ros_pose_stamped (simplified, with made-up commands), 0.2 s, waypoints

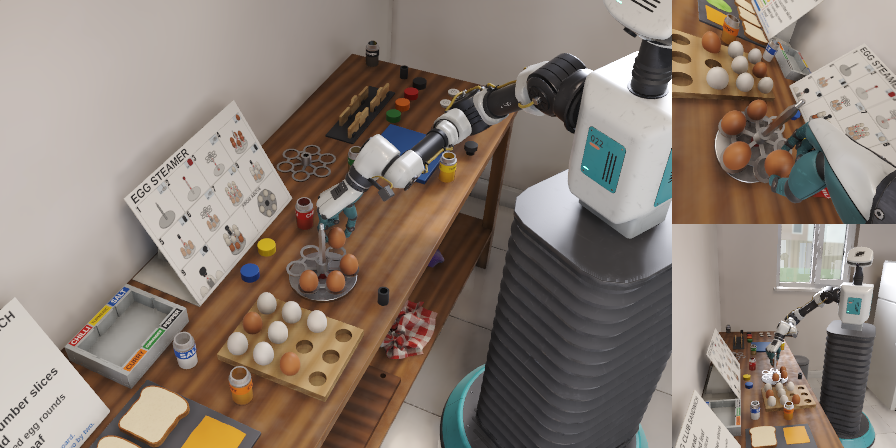R 409 -411 88, 0 0 -100, 97 -24 0, 22, tips 15 21 124, 15 72 126, 7 45 63, -10 43 56, -22 42 51. Base. Camera 1076 674 1268, -39 -63 -67, -85 53 -1
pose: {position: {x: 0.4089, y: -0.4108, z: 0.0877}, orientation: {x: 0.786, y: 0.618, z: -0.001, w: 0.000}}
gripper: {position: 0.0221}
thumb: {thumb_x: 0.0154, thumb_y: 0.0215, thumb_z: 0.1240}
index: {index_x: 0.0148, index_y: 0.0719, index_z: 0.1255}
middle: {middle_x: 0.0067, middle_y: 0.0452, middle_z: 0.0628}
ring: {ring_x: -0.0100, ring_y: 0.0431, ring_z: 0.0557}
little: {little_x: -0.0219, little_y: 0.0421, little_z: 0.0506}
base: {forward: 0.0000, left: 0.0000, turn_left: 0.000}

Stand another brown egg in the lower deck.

pose: {position: {x: 0.4103, y: -0.4108, z: 0.0874}, orientation: {x: 0.786, y: 0.618, z: -0.001, w: 0.000}}
gripper: {position: 0.0070}
thumb: {thumb_x: 0.0161, thumb_y: 0.0354, thumb_z: 0.1211}
index: {index_x: 0.0170, index_y: 0.0570, index_z: 0.1224}
middle: {middle_x: 0.0067, middle_y: 0.0444, middle_z: 0.0625}
ring: {ring_x: -0.0101, ring_y: 0.0433, ring_z: 0.0556}
little: {little_x: -0.0216, little_y: 0.0421, little_z: 0.0505}
